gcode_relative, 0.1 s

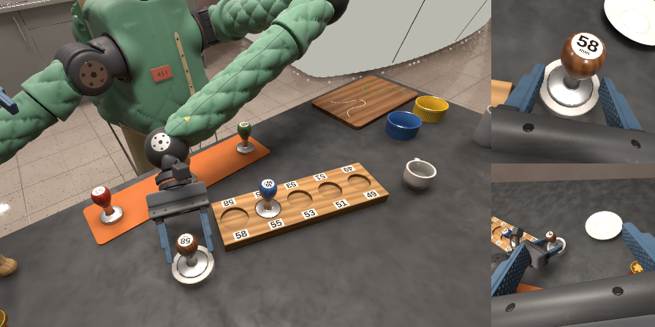R 525 -538 331, 87 21 -44, 23 -97 -1, 110. L 708 -368 46, 73 -39 -56, -48 -88 0, 64. Camera 1020 -499 528, -56 51 -65, 71 71 -5

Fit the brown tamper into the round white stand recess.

T2 G91 G1 X-7.7 Y4.0 Z12.6
